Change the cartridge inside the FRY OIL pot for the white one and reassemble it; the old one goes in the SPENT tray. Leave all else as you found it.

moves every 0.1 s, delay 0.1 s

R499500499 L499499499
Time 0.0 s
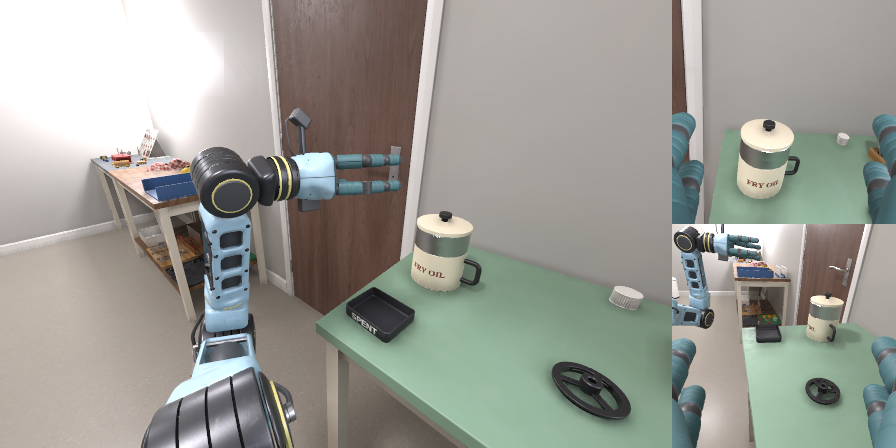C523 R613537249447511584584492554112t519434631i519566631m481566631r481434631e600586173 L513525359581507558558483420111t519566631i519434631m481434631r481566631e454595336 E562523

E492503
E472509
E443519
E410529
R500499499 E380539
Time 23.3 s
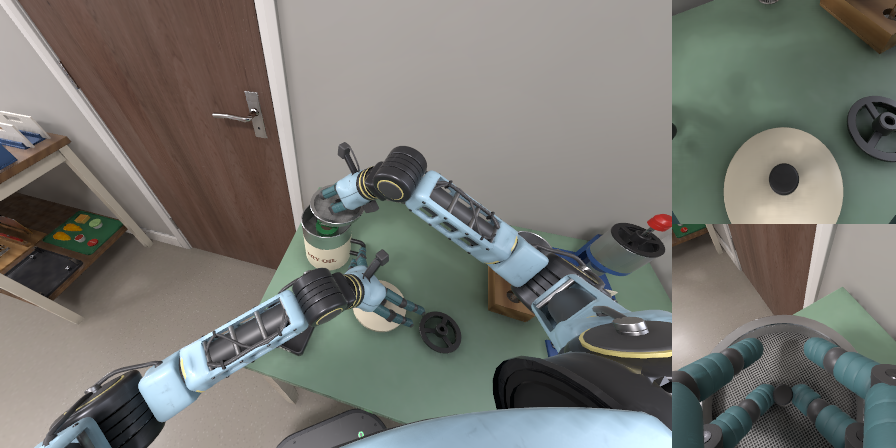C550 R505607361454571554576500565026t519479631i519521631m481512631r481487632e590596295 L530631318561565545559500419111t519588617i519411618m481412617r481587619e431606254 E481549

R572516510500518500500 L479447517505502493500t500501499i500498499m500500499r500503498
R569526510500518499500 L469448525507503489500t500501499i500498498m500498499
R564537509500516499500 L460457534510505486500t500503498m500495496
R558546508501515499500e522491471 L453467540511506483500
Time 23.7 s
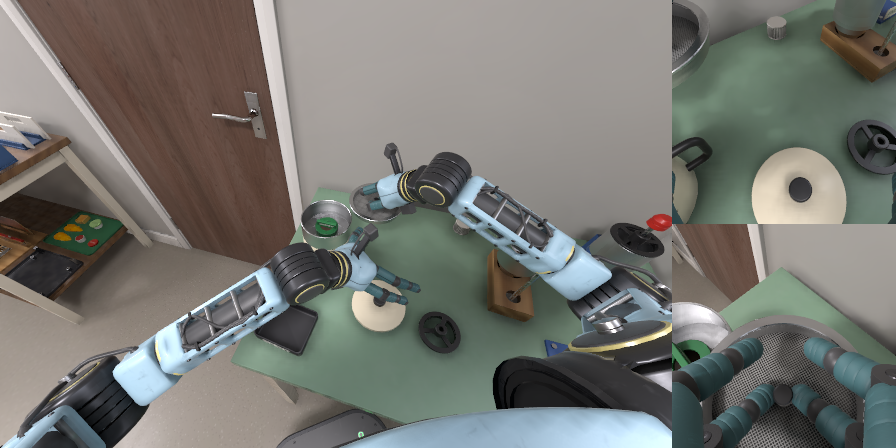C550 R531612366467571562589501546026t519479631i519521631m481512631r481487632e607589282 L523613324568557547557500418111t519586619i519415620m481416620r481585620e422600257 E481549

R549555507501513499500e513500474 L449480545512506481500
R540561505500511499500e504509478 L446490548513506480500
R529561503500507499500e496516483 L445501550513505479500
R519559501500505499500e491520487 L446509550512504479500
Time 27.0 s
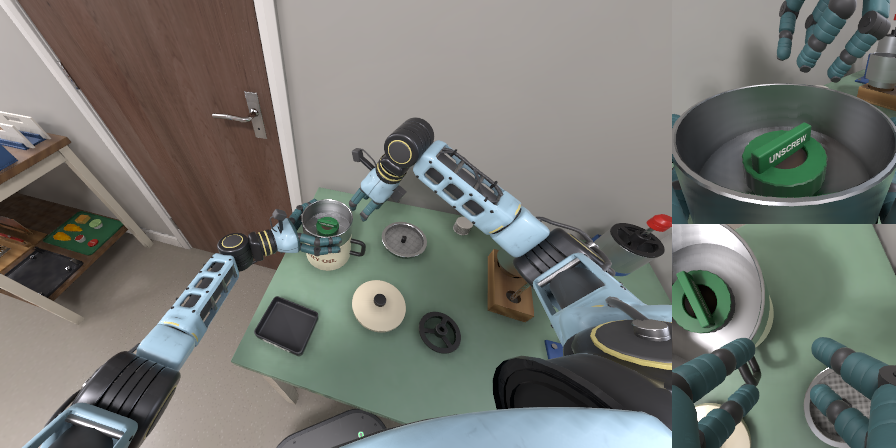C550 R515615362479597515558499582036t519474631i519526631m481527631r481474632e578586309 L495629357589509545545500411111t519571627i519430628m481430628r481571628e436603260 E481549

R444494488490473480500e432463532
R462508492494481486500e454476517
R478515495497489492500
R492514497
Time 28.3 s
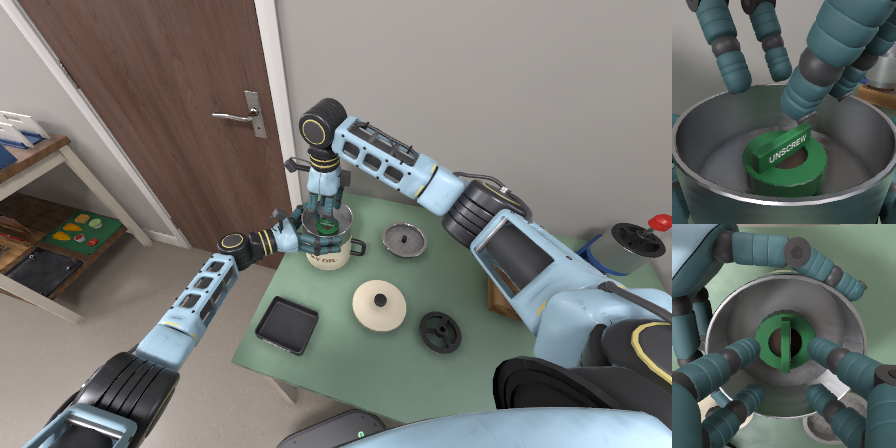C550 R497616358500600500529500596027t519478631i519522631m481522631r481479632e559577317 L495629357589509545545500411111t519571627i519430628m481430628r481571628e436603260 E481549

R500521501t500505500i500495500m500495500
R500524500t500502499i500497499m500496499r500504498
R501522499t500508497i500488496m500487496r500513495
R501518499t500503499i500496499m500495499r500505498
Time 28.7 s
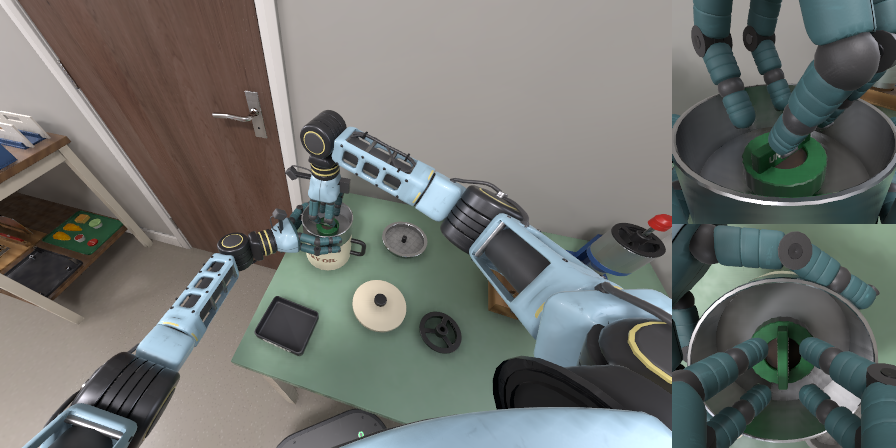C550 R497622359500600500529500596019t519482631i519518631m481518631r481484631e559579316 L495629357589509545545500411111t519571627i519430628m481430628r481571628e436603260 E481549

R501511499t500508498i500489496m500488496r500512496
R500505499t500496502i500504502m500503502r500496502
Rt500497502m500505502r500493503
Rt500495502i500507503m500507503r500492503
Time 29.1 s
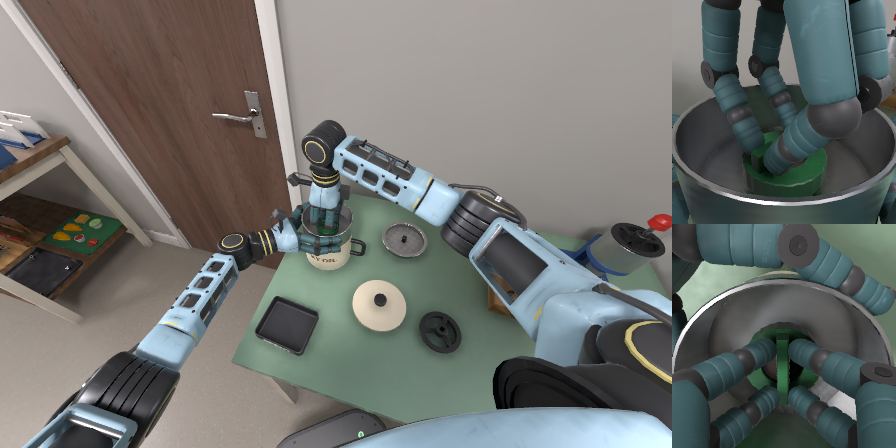C550 R497626359500600500529500596012t519485630i519513630m481513630r481487630e559581315 L495629357589509545545500411111t519571627i519429628m481430628r481571628e436603260 E481549

Ri500504502
Rr500497501
R500500498500499500500t500504500i500495500m500495500r500505500
R500500499500498500500
R500500499500496500500t500505500i500494500m500494500
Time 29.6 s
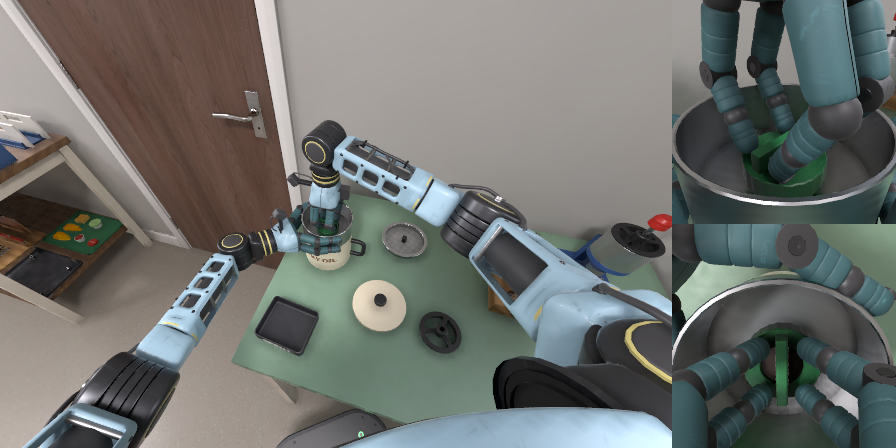C550 R497626359500600500528500596014t519485631i519515631m481514631r481484631e559581315 L495629357589509545545500411111t519571627i519429628m481430628r481571628e436603260 E481549

R500500499500494500500t500505500i500495500m500494500r500506500
R500500499500490500500t500505500i500495500m500495500r500501500
R500500499500485500500t500505500i500494500m500494500 Lt500480506r500471507
R500501499500472500500t500503498i500493497m500494497r500508497
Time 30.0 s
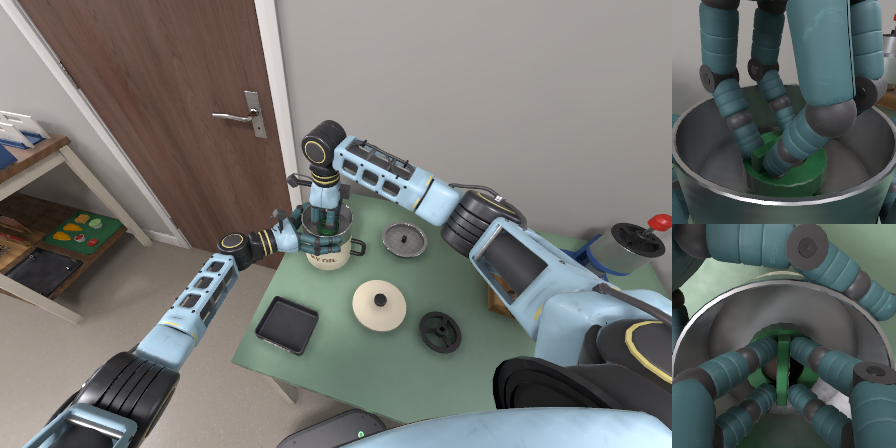C550 R497626359500600500521500598005t519490631i519511632m481509632r481487632e560580315 L495629357589509545545500411111t519571627i519429628m481430628r481571628e436603260 E481549

R500501499500454500500t500510495i500482491m500485492r500520491
R500501499500439500500t500515491i500472483m500478486r500532483
R500501499500431500500t500516491i500468480m500477485r500534480e503490503
R500500499500429500500i500469481
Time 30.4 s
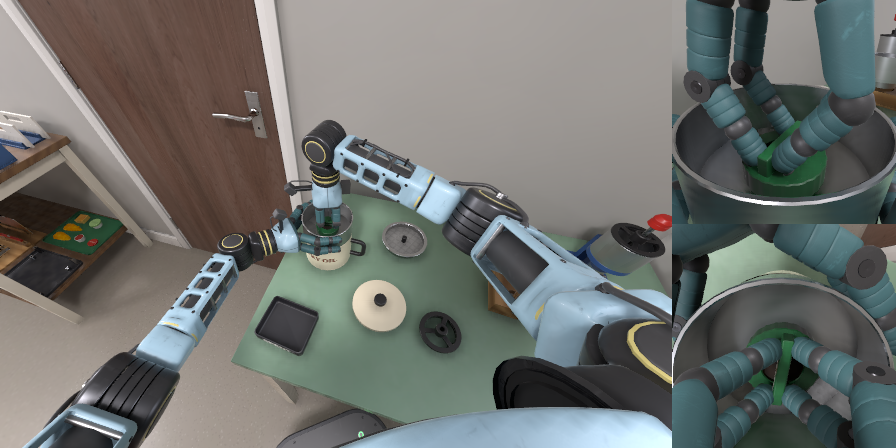C550 R497626359500600500469500595002t519492630i519511631m481506630r481487631e560578316 L495629357589509545545500411111t519571627i519429628m481430628r481571628e436603260 E481549

R500500499500428500500i500471482r500530483
R501500499500428500500t500515492i500472483m500476485r500529483
R501500499500429500500
R501500500500429500500
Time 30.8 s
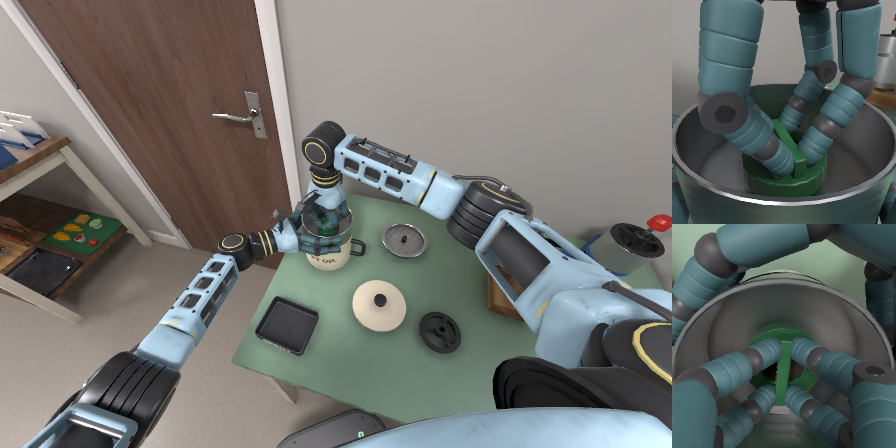C550 R497626359500600500409500542002t519492630i519510631m481506630r481488631e561576317 L495629357589509545545500411111t519571627i519429628m481430628r481571628e436603260 E481549

R501500500499429500500
R501500500499441500500e500493502
R501500500500463500500
hold
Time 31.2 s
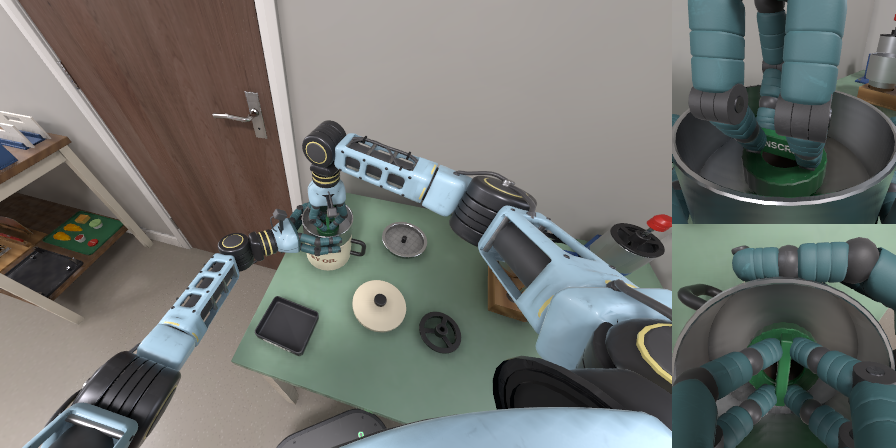C550 R497626359500600500405499468002t519492630i519510631m481506630r481488631e562574318 L495629358589509545545500411111t519571627i519429628m481430628r481571628e436603260 E481549

hold
hold
hold
R500495499t500508497i500484493m500487494r500516493
R500490499500501500500t500500499i500500499m500499500r500499500
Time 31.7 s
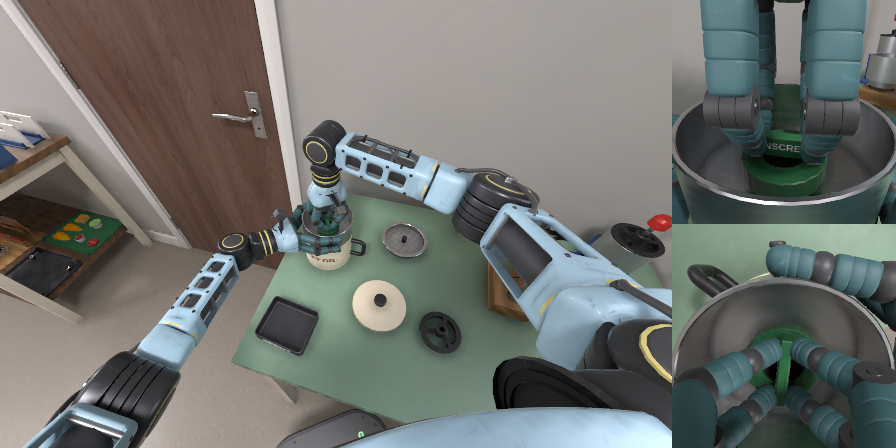C550 R497626359499600500408499460002t519492630i519510631m481506630r481488631e562574318 L496629358589509545545500411111t519571627i519429628m481430628r481571628e436603260 E481549

R501486499500508500500t500498500i500502500m500502500r500498500
R501486499500518500500t500496500i500504500m500504500r500496500
R501490498500537500500t500494500i500505499m500508499r500495499 L499500498501500500500
R500496499500553500500t500494501i500504500m500508500r500497500
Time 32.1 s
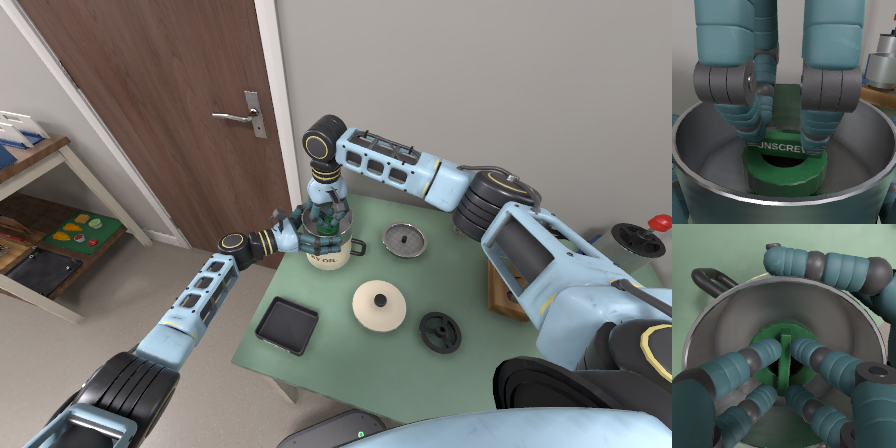C550 R497622358499600500404499472008t519489630i519513631m481509631r481486631e562573318 L495629357589509545545500411111t519571627i519429628m481430628r481571628e436603260 E481549

R499499499500564500500e496502500
R500499499500568500500t500498501 Lt500479506r500472507
R500500499500570500500
R500500499500570500500
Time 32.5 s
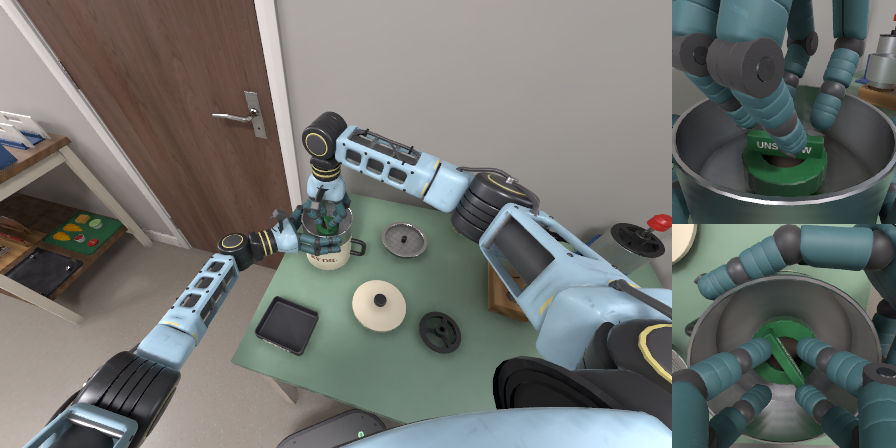C550 R497622359499600500409499542015t519484631i519516631m481516631r481483631e562574318 L495629357589509545545500411111t519571627i519429628m481430628r481571628e436603260 E481549

R499500499500570500500
R499499499500570500500
R500499498500570500500
R500499499500570500500
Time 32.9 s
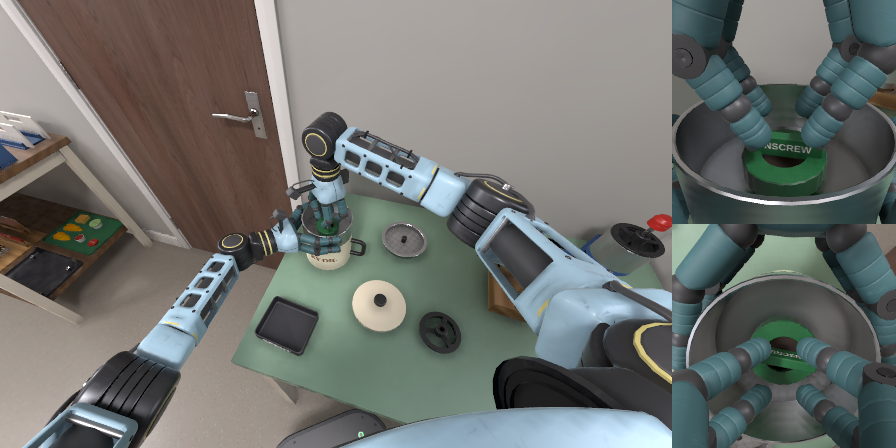C550 R497622359500600500469500595016t519484631i519516631m481516631r481483631e560577317 L495629358589509545545500411111t519571627i519429628m481430628r481571628e436603260 E481549

R500500499500570500500e496506498
R499500499500570500500
R499500498500570500500
R500500498500567500500
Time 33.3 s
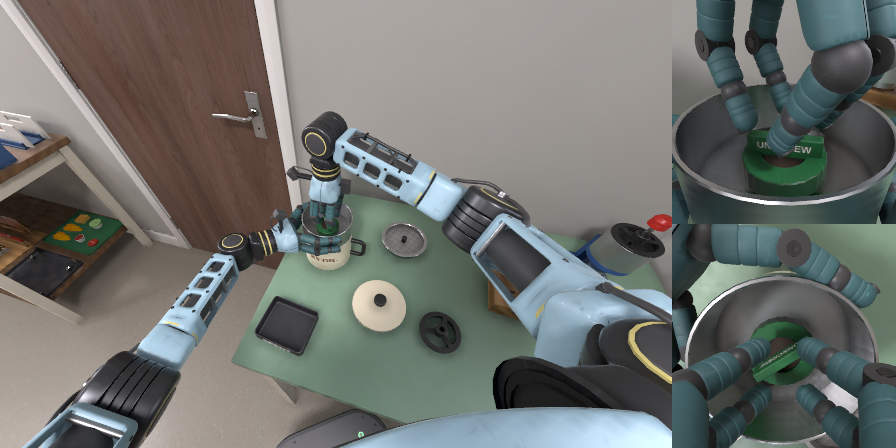C550 R497622359500600500548500588016t519484631i519516631m481516631r481483631e559580316 L495629358589509545545500411111t519571627i519429628m481430628r481571628e436603260 E481549

R500502499501555500500
R501505499500540499500
R500509499500523499500
R500512499500507500500
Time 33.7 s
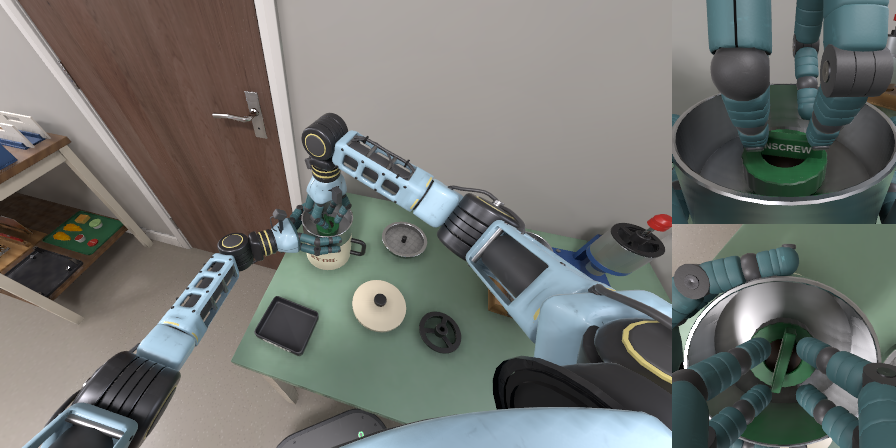C550 R497623359500600500590500545016t519484631i519516631m481516631r481483631e558583314 L495629358589509545545500411111t519571627i519429628m481430628r481571628e436602260 E481549

R500510499501480500500
R500505499501454500500
R500501499500436500500
R500500499500430500500e505488505
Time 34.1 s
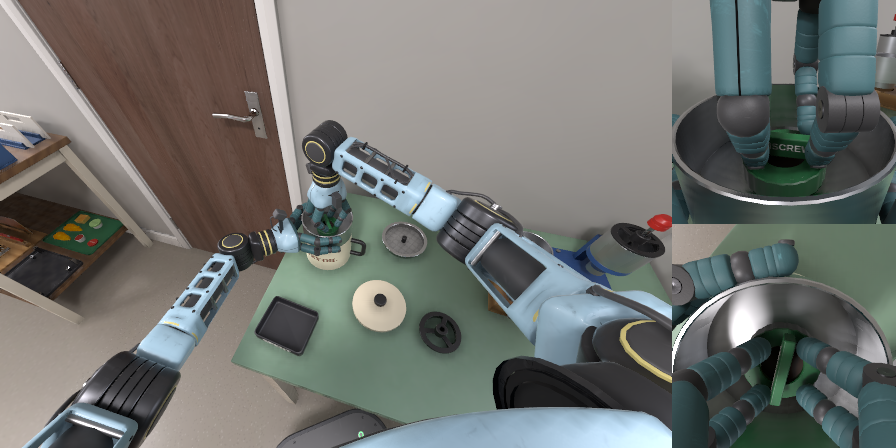C550 R497626359500600501575499566016t519484631i519516631m481516631r481483631e559582314 L495629358589509545545500411111t519571627i519429628m481430628r481571628e436602260 E481549

R500500499500428500500
R500500499500428500500t500499500
R500500499500428500500
R500500499500428500500
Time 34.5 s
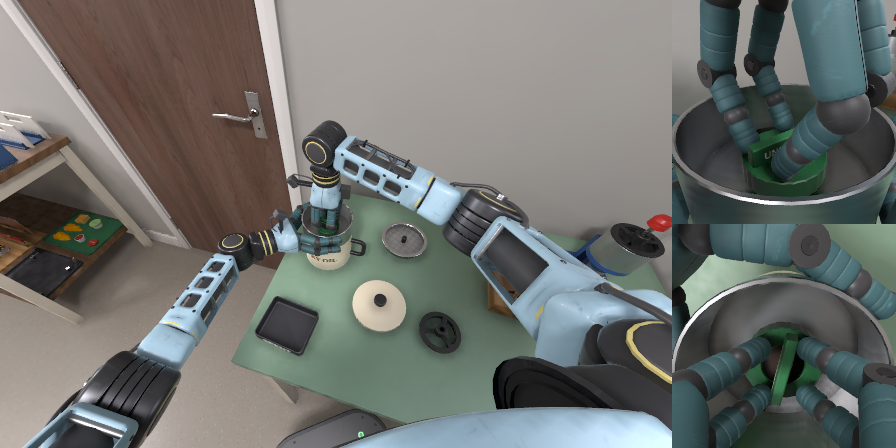C550 R497626359500600500502500600016t519484631i519516631m481516631r481483631e560579316 L495629358589509545545500411111t519571627i519429628m481430628r481571628e436602260 E481549

R501500499500428500500
R501500499500428500500
R500500499500428500500
R500500499500428500500e501490504
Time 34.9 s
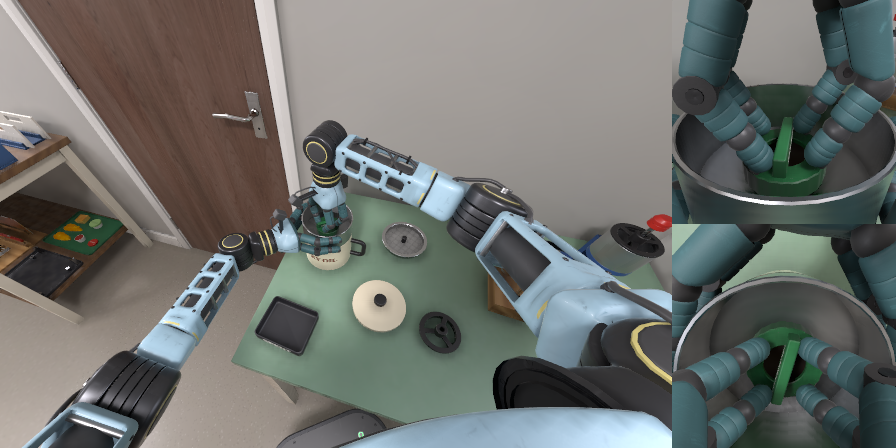C550 R497626359500600501427499569018t519483631i519517631m481516631r481484631e562577317 L495629358589509545545500411111t519571627i519429628m481430628r481571628e436602260 E481549

R500500499500428500500
R500500499500428500500
R500500499500428500500
R500500499500432499500
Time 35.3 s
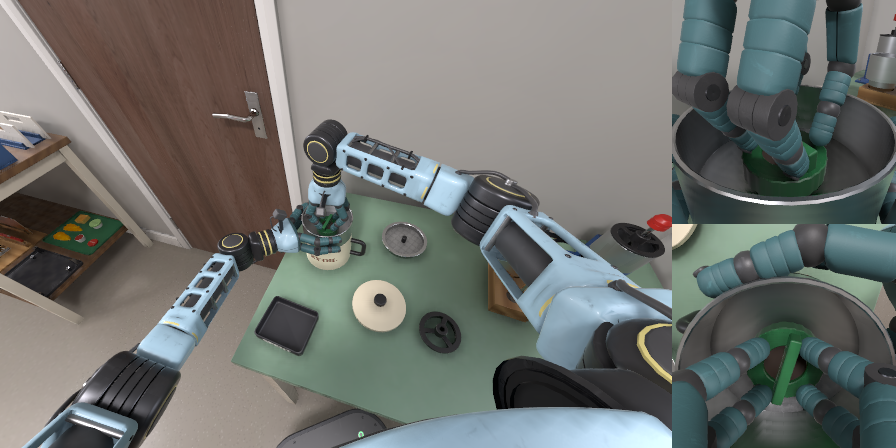C550 R497626359499600500400499492018t519483631i519518631m481516631r481484631e562574318 L495629358589509545545500411111t519571627i519429628m481430628r481571628e436602260 E481549

R500500499500451499500i500498499
hold
R500500499500491500500
hold
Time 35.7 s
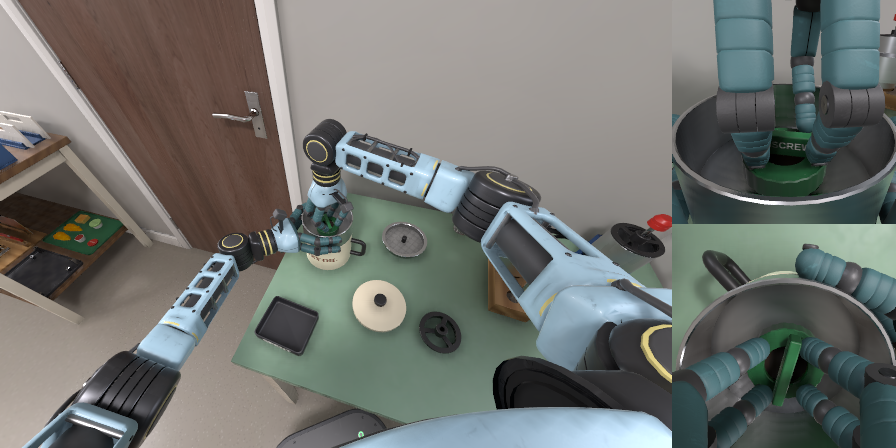C550 R497626359500600500418500442018t519483631i519518631m481516631r481484631e562573318 L495629358589509545545500411111t519571627i519429628m481430628r481571628e436602260 E481549

hold
Ri500497499 Lt499478507i500532508r500473507
R500497498500504500500r500499500
R500492498500512500500
R500488499500519500500
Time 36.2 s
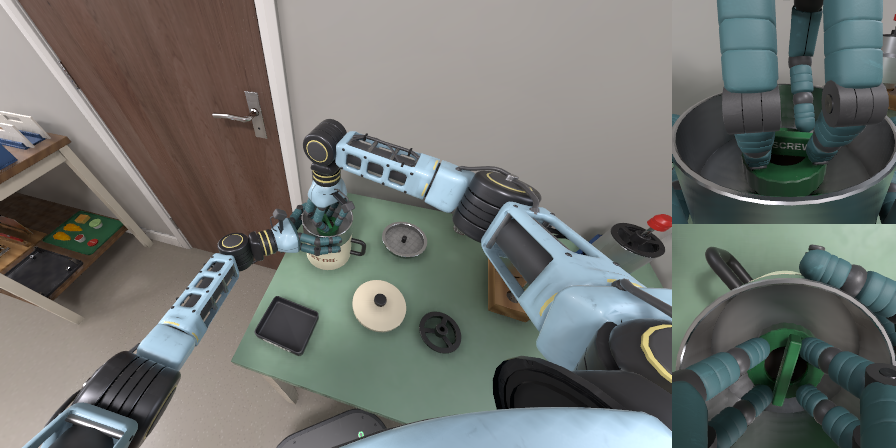C550 R497625359500600500417500444018t519483631i519517631m481516631r481483631e562573318 L495629358589509545545500411111t518571627i519429628m481430628r481571628e436603260 E481549

R500487499500523500500i500497500
R500491499500532500500i500500501e498497501
R499494499500547500500e498499500
R499497499500561500500i500502500e498502499
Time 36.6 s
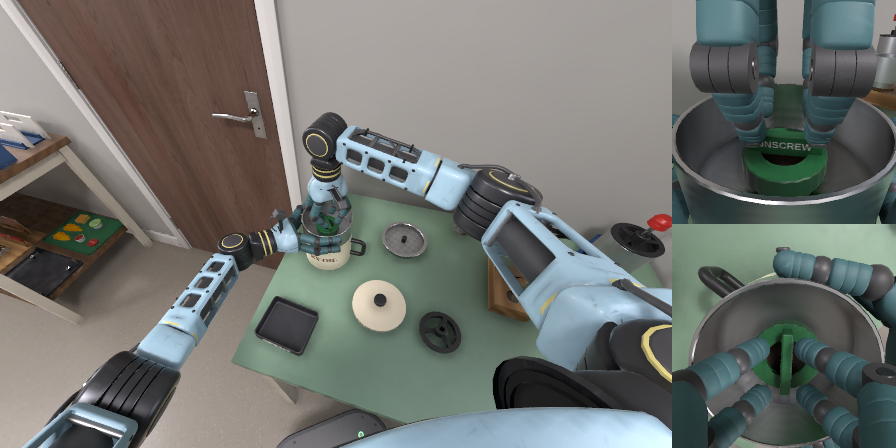C550 R497622359500600500404500471016t519483631i519515631m481516631r481483631e562572318 L495629358589509545545500411111t518571627i519429628m481430628r481571628e436602260 E481549

R500499499500569500500i500501500
R500500498500571500500
R500500499500572500500r500501500
R500500498500572500500
